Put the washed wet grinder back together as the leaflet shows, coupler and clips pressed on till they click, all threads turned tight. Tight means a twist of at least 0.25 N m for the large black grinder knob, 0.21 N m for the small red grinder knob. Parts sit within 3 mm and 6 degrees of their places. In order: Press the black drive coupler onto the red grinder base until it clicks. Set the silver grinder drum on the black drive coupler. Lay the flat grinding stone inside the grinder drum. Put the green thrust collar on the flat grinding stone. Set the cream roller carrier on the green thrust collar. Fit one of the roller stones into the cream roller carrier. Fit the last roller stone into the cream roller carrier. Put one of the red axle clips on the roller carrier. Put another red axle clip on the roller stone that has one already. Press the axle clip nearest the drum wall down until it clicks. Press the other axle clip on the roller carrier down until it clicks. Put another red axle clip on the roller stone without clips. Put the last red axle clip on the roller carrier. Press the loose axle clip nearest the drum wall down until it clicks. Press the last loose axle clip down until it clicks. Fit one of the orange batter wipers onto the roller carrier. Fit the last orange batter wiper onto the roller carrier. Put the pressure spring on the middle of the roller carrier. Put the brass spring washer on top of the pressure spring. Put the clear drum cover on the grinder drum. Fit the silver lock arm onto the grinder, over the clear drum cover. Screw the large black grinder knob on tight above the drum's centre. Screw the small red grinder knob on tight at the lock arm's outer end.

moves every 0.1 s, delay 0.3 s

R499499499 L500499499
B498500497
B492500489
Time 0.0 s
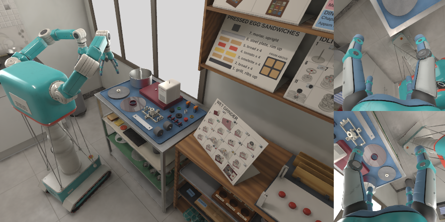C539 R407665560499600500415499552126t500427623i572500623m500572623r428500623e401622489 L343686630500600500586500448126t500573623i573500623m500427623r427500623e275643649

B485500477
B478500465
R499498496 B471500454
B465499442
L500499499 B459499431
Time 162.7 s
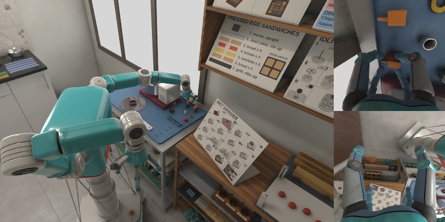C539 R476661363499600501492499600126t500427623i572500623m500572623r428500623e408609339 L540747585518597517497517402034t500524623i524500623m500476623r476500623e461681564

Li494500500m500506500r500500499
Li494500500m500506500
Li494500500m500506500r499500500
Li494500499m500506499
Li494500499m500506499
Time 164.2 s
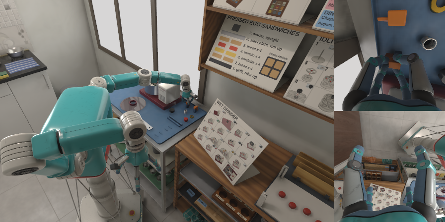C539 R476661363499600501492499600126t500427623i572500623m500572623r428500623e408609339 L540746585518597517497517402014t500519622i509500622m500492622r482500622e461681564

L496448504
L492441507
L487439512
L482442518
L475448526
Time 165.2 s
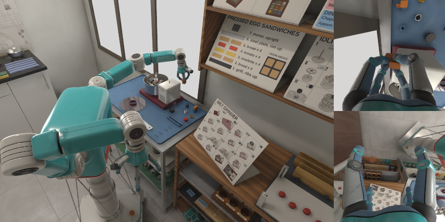C539 R476661363499600501492499600126t500427623i572500623m500572623r428500623e408609339 L529700597518597517497517402014t500519622i509500622m500492622r482500622e448657577

L457494546i485499491m501514491r515499492
L457501546i485499491m502514491r515499492
L460514544i485499491m502514491r515499492
L464527539i485499492m502514492r515499493
L472542530i485499492m502514492r515499493
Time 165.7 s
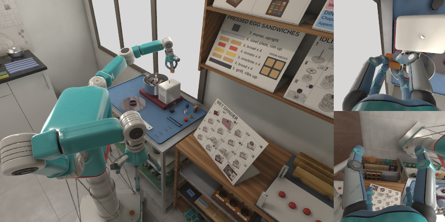C539 R476661363499600501492499600126t500427623i572500623m500572623r428500623e408609339 L505691623518597517497517402014t500519622i509500622m500492622r482500622e427654590

L481550520i485499491m502514492r515499492e486511507
L490548510i485498491m502514492r515498493e492511504
L496537504i485498491m502514492r515498493e497509502
L498520501i485498491m502514492r515498493
L499506500i485498491m502514491r515498492
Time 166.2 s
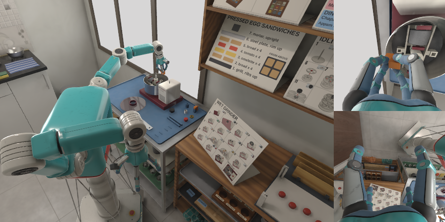C539 R476661364499600501492499600126t500427623i572500623m500572623r428500623e408609339 L489711639518597517497517402015t500519622i509500623m500491622r482500622e417659595

Li485498491m502514491r515498492
Li485498490m502514491r515498492
Li485498491m502514492r515498493
L500500501500501500500i485498491m502514492r515498492
L500502502500502499500i485498491m502514492r515498492
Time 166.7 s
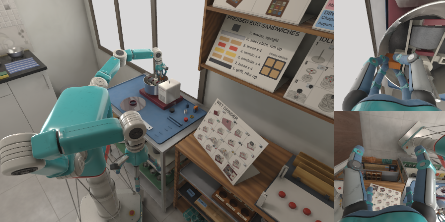C539 R476661363499600501492499600126t500427623i572500623m500572623r428500623e408608339 L489719640518597517497517402015t500519622i509500623m500492622r482500622e417660595

L500504502i485498491m502514491r515498492
L499505501i485498491m502514491r515498492
L500506500i485498491m503514491r515498492
L500505500i485498491m503514492r515498492
L499503500i485498491m503514492r515498492
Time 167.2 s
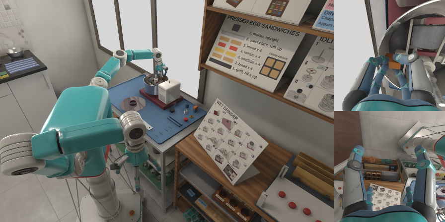C539 R476661363499600501492499600126t500427623i572500623m500572623r428500623e408608339 L489721640519597516495518402015t500519622i509500622m500492622r482500622e417661595

Li485498491m503514492r515498493
Li485498491m503514492r515498493
Li485498491m503514492r515498493
L500499500i485498491m503514492r515498493
L500504500i485498491m503514492r515498493
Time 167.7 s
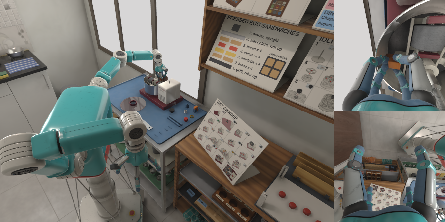C539 R476661363499600501492499600126t500427623i572500623m500572623r428500623e408608339 L489723640519597516495517402015t500519622i509500622m500492622r482500622e417662595

L500509500i485498491m503514492r515498493
L499508500i485498491m503514492r515498493
L499503500i485498491m503514492r515497493
L500500500i485497491m503514492r515497493
Li485497491m503514492r515497493
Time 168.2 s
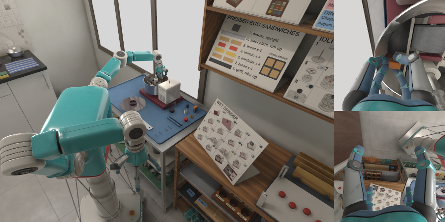C539 R476661363499600501492499600126t500427623i572500623m500572623r428500623e408608339 L489726640519597516495517402015t500519622i509500622m500491622r482500622e417663595

Li485497491m503514492r515497493
Li485497491m503514492r515497493
Li485497491m503514492r515497493
Lt500504500i501500499m500498499r498500499
Lt500507500i504500500m500496500r496500499
Lt500508499i504500500m500496500r496500499
Lt500508500i504500500m500496500r496500499
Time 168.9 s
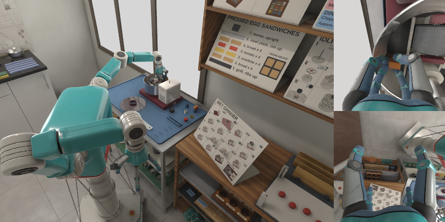C539 R476661363499600501492499600126t500427623i572500623m500572623r428500623e408608339 L489727640519597516495517402016t500520622i509500622m500491622r482500622e418663595

Lt500500501i504500499m500495500r495500500
Lt500496501i503500500m500495501r497500501
Lt500494500i502500501m500495502
Li500500501m500497502r500500501
Li496500501m500499502
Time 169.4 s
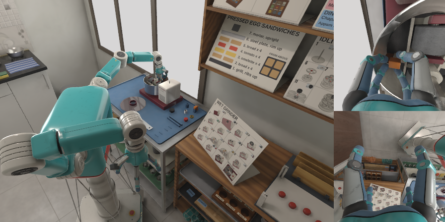C539 R476661363500600501492499600126t500427623i572500623m500572623r428500623e408608339 L489727640519597516495517402025t500526623i513500621m500488621r476500621e417663595

Lm500501501
Li497500500m500501501
Li500500499
Li501500500
Li502500500m500499500
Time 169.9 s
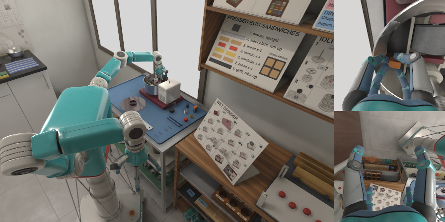C539 R476661363500600501492499600126t500427623i572500623m500572623r428500623e408608339 L489727640519597516495518402020t500523622i510500623m500489622r476500622e417663595

Lm500498500
L499500500i501500500m500497499
Lm500496500
Lm500495500
Lm500495501
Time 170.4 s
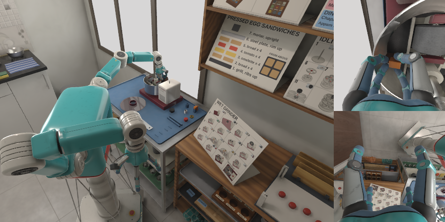C539 R476661363499600501492499600126t500427623i572500623m500572623r428500623e408608339 L489727640519597516495518402020t500523622i512500622m500489622r476500622e418663595

Lm500495503
Lm500497502
L500494501t500499501i510500501m500488502r503500501
L500484501m500487502
L500473501499500501500m500485502
L500466500498500502500i506500501m500487502
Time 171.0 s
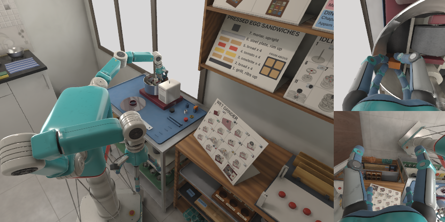C539 R476661363500600501492499600126t500427623i572500623m500572623r428500623e408608339 L489727640519597516495518402022t500523622i512500622m500488622r476500622e417663595

L498461495496500504500i502500500m500498500
L494452489495500506500m500503500
L488452479494500508500m500505500
L482460467493500508500
L481476465493500508500
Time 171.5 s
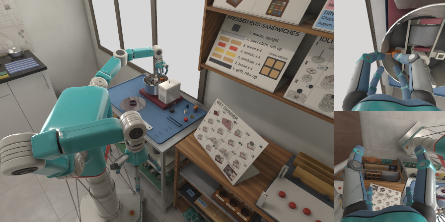C539 R476661364499600501492499600126t500427623i572500623m500572623r428500623e408608339 L488711639515598512495513401034t500522623i522500623m500474623r478500623e419658594

L485494472494500507500
L491504483496500505500
L496504493
hold
L499499500499500500500
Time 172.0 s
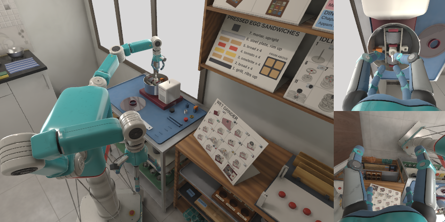C539 R476661363499600501492499600126t500427623i572500623m500572623r428500623e408608339 L481698624502600501494502400030t500522623i522500623m500478623r479500623e414653594

L500499500
hold
B499500496
B497500484
B495500466
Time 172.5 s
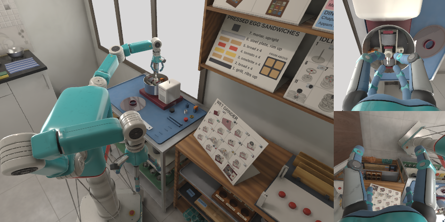C539 R476661363499600501492499600126t500427623i572500623m500572623r428500623e408608339 L480699623500600500494500400030t500522623i522500623m500478623r479500623e414653594

R497498499 L499498499 B493500450
L501498499 B491499440
L502499499500501500500 B490498432
B490496430
R499499500 B491495434
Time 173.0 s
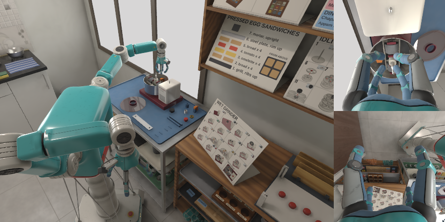C539 R466661358500600501500499600126t500427623i572500623m500572623r428500623e396608338 L491699616500600500486500401030t500522623i522500623m500478623r479500623e423653592

B493493442
B495492454
B496491472
L499499501
R500498502 L497499503500499500500
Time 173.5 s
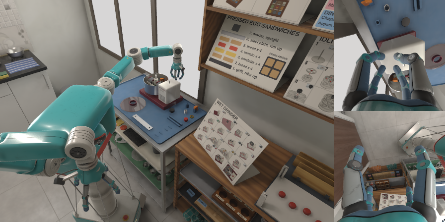C539 R441661345500600501521499598126t500427623i572500623m500572623r428500623e369609341 L519699593500600500465500406030t500522623i522500623m500478623r479500623e448653584

hold
hold
hold
hold
L511505493501497498500t500505500i505500500m500495500r495500500 B500500500
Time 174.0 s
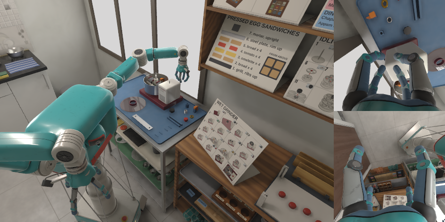C539 R436661343500600501526499597126t500427623i572500623m500572623r428500623e363608343 L526699587500600500461500408030t500522623i522500623m500478623r479500623e454653581

L523513485503493496500
L534523478504491495500
L537529476505490495500
L537535476504489494500
L536540477504489493500
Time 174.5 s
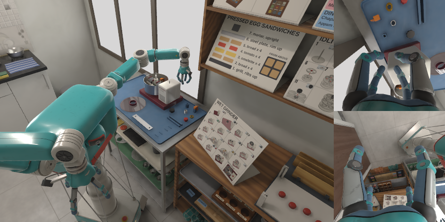C539 R436661343500600501526499597126t500427623i572500623m500572623r428500623e364608343 L531702583503600502465503406037t500525623i525500623m500476623r476500623e458655579

L530545482504489493500
L523548486504489492500
L513543492503491493500
L505533496502493495500
L501517499501496497500
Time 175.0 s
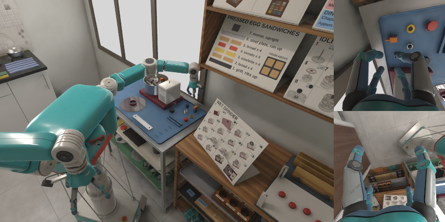C539 R436661343500600501526499597126t500427623i572500623m500572623r428500623e363608343 L550722572512599511485513402040t500527623i527500623m500474623r474500623e472665569

hold
hold
hold
hold
hold
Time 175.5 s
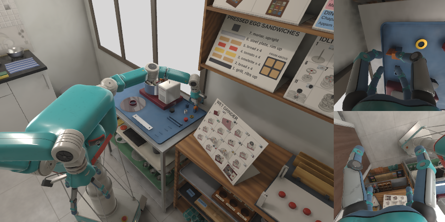C539 R436661343500600501526499597126t500427623i572500623m500572623r428500623e363608343 L554737570518597516497517401040t500527623i527500623m500474623r474500623e474672567

L500511500
L500523500
L499524500
L499515501
L499507500
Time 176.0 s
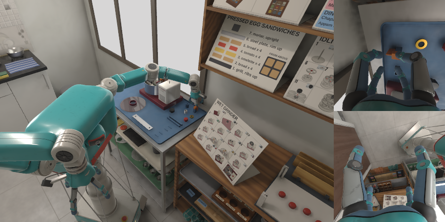C539 R436661343500600501526499597126t500427623i572500623m500572623r428500623e363608343 L554739570518597516497517401040t500527623i527500623m500474623r474500623e474672567

hold
hold
hold
hold
L500498501
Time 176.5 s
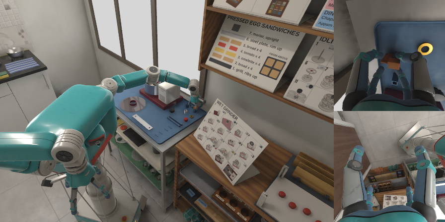C539 R436661343500600501526499597126t500427623i572500623m500572623r428500623e363608343 L554747570518597516497517401040t500527623i527500623m500474623r474500623e475676566

L500497501
hold
hold
hold
Lt500495500i495500500m500506500r505500500
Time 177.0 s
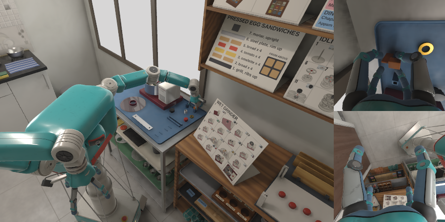C539 R436661343500600501526499597126t500427623i572500623m500572623r428500623e363608343 L554746570518597516497517402040t500527623i527500623m500474623r474500623e475676565

L500499499
Lt500495500m500506500
Lt500495500i495500500m500506500r505500500
Lt500495500i495500500m500506500r505500500
Lt500499500i495500500m500506500r501500500
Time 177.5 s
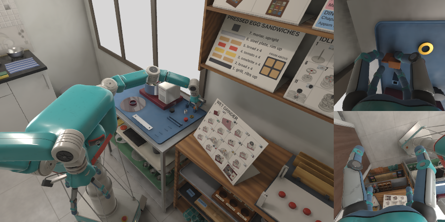C539 R436661343500600501526499597126t500427623i572500623m500572623r428500623e363608343 L554746570518597516497517401031t500523623i523500623m500478624r477500623e475676565

Li495500500m500506500r499500500
Lt500501499i495500500m500506499
Li495500500m500506499
Li495500500m500506500
Li495500500m500505500
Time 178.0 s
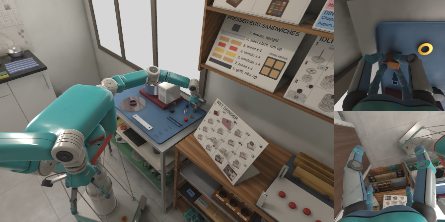C539 R436661343500600501526499597126t500427623i572500623m500572623r428500623e363608343 L554746570518597516497517401021t500521624i517500623m500486624r478500624e475676565

Li494500500m500501500
Lt500497499i495500498m500506497r506500498
Lt500491496i486500491m500515491r515500493
Lt500485493i479500485m500523484r523500488
Lt500489495i484500490m500518489r516500493
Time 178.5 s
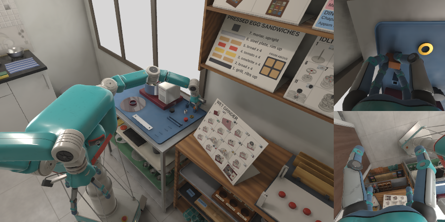C539 R436661343500600501526499597126t500427623i572500623m500572623r428500623e363608343 L554746570518597516497517401018t500521623i511500624m500490624r478500624e475676565

L499493500r514500494
L499484500i486500491
L498474500499496500500r514500493
L497468500497490500500
L492460499495481500500
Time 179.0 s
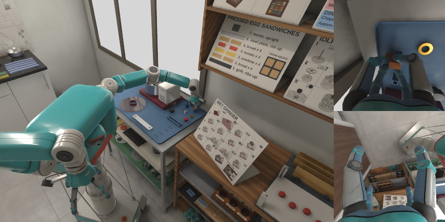C539 R436661343500600501526499597126t500427623i572500623m500572623r428500623e363608343 L554746570518597516497517402014t500519622i509500622m500492623r482500622e475676566

L483451498493472500500
L473447496492466499500
L465449495491464500500t500489495i485500491m501518489r515500493
L458454495491464501500t500487494i483500489m501520487r518500491
L454458496492464502500t500485492i481500487m501522484r520500489
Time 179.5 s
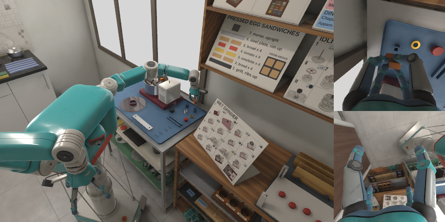C539 R436661343500600501526499597126t500427623i572500623m500572623r428500623e363608343 L551727569514598514524510403014t500519622i509500622m500492623r482500622e471667569

L450463500493463502500i480500486m501523484r521500488
L447468508493462503500m501523484
L446474517494461503500i480500487m501523484
L447481525494460504500
L449488532495461505500m501523484
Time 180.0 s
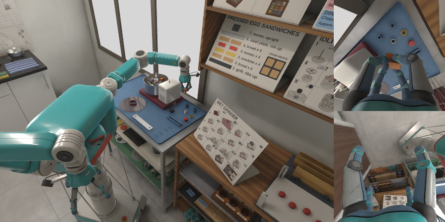C539 R436661343500600501526499597126t500427623i572500623m500572623r428500623e363608343 L526702567507600506583498445013t500519622i509500622m500492623r482500622e450652584

L451492537496462505500m501523484
L453496540496464505500t500488494i483500490m502520487r517500491e456490506
L454499543497465505500t500490495i487500492m502516490r514500493e460493504
L456502544498465506500m502517489
L456505544498465507500m502517489
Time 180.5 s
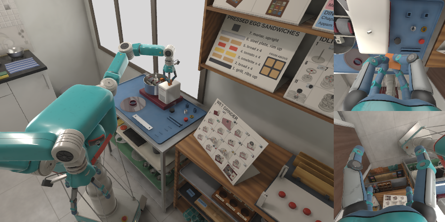C539 R436661343500600501526499597126t500427623i572500623m500572623r428500623e363608343 L498694583498600499599502514013t500519622i509500622m500492623r482500622e424644590

L458511543499463507500m502517490
L459518542500459508500m502517490
L465529536501457510500m502517490
L473540528501457511500m502517489e504503501
L482543519502463510500m503517489e511507503
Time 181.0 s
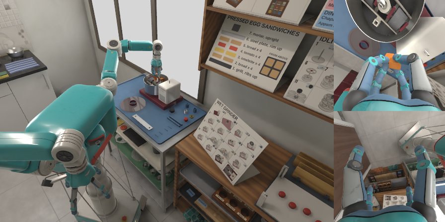C539 R436661343500600501526499597126t500427623i572500623m500572623r428500623e363608343 L474698606490599491567513573013t500519622i509500622m500492623r482500622e409640589

L491537510502473507500t500488495i486500492m503518489r515500493
L496524503502484504500t500489495i487500493m503517490r514500494
L499509501501493502500m503517490
Lm503517489r514500493
L500499500m503517489
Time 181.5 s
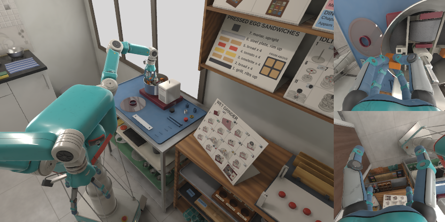C539 R436661344500600501526499597126t500427623i572500623m500572623r428500623e363608343 L462718617482597484506517598013t500519622i509500622m500492623r482500622e414642590

Lm503517489
Lm503517489
Lm503517489
L500500500500501499500m503517489
L501502501499502499500m503517489
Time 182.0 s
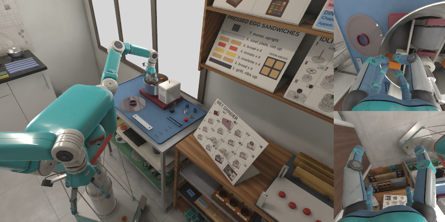C539 R436661343500600501526499597126t500427623i572500623m500572623r428500623e363608343 L462719617482597484503517599013t500519622i510500622m500492623r482500622e414642590

L501504501m503517489
L501505500m503517489
L500506499m503517489
L499505499m504517489
L500503500m504517489
